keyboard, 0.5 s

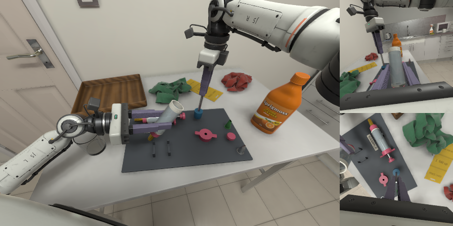R 134 299 419, -1 100 0, 52 1 85, 9. L -14 317 284, 95 18 24, 25 -1 -97, 45. Base. Head 14 45. Camera 1361, 0 71 70, 100 0 0

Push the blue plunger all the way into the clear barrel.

R> a4 r98 s45 k7 e20 j14 x9 L> x10
